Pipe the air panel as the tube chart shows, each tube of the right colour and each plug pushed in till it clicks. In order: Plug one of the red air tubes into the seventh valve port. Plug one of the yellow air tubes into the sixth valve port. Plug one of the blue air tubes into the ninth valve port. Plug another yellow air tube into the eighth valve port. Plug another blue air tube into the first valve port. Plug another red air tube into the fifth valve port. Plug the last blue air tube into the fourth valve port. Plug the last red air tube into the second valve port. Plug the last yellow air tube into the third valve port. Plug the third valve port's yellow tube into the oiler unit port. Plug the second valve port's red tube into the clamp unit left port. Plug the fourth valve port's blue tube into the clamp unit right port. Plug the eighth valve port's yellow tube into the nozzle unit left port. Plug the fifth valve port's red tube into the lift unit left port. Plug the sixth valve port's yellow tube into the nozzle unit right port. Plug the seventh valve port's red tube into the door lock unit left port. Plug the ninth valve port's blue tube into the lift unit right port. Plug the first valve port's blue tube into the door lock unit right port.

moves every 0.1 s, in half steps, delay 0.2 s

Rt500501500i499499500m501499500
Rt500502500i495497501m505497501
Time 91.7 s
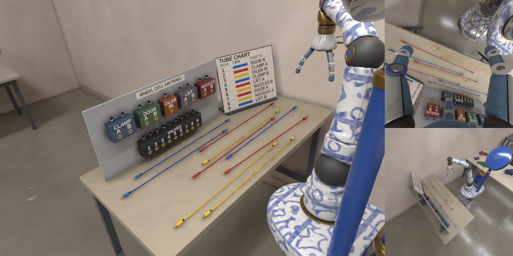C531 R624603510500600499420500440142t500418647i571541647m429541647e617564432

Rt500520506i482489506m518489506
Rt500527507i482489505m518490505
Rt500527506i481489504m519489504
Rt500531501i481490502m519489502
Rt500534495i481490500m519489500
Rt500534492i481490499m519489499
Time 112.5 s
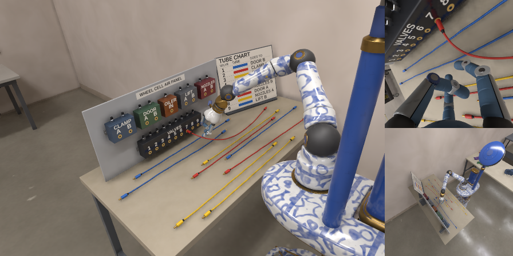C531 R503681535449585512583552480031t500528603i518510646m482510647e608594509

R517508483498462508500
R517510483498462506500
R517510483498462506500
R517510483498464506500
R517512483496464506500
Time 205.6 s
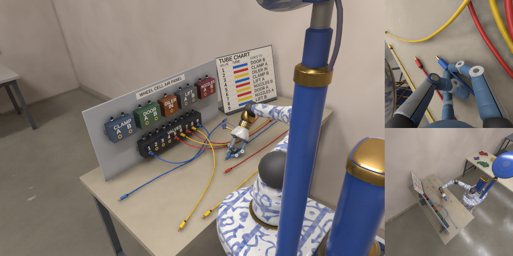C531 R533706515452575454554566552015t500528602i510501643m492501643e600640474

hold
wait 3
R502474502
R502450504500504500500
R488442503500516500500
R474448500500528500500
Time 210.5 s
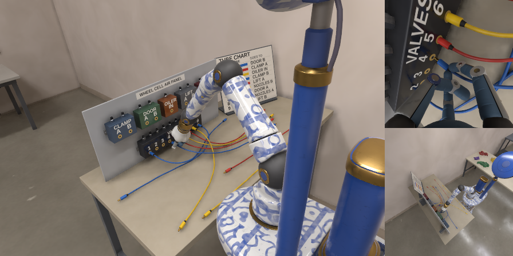C531 R466691528465584542553555436015t500528600i510502643m492502643e526579459

R494498500502500502500
R492498502
R492498506
R494500506
R494498506
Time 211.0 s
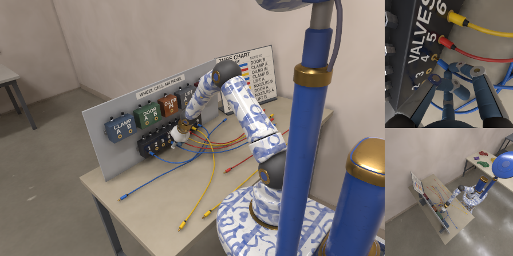C531 R465691529465583543553556436015t500528600i510502643m492502643e525580459

R489496511
R485494517
R481492521
R479492521
R477494521
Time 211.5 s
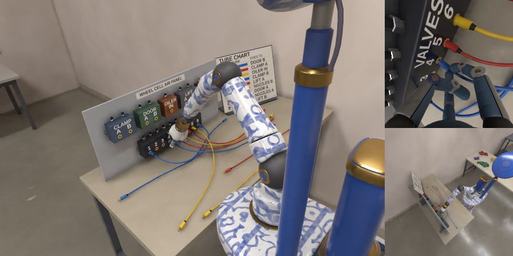C531 R463690531465583543553555436018t500528600i511507644m493507643e525582461

R479498521
R483500517
R487502513t500499499
R494502504t500499500
R504502496
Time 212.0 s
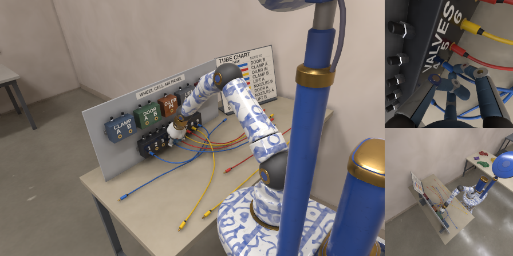C531 R461690533466584542553555435024t500528600i511512645m493513643e525583462

R509506487t500500501
R513510485t500501501i486495493m514492491
R509506489t500501502i486500494m514497492
R506502494
hold
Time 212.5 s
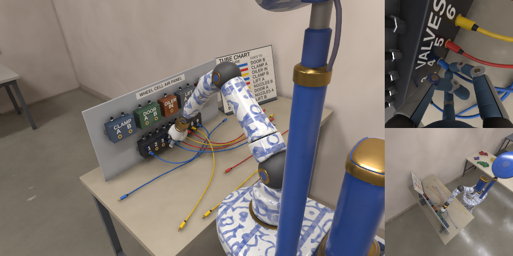C531 R463691531464583543553556436015t500528601i511503644m493503642e525581460

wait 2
Rt500499498i507504499m493504499
hold
Rt500500499i507504499m493504499
Ri509506501m489506502
Rt500500501i504504503m493505504
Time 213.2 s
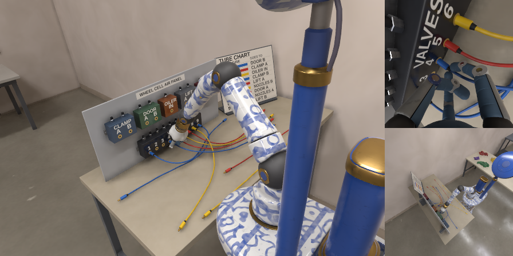C531 R464691531465583543553556436022t500528600i515506643m489506641e525581460

Rt500500501i501503503m496503504
Ri498501502m500501503
Rt500500501i497500501m501500502
Ri498500501
hold
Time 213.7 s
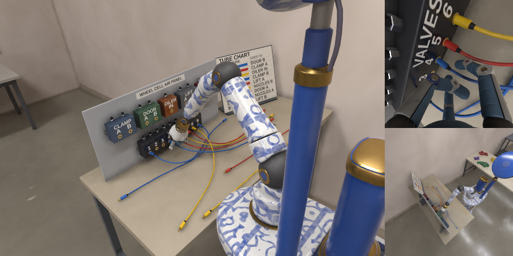C531 R463691531465583543553556436032t500528602i520511646m481511646e525581460

hold
R511478489
R523458477500498500500
R540446470500490500500
R554452467500482502500
R562472472500472502500
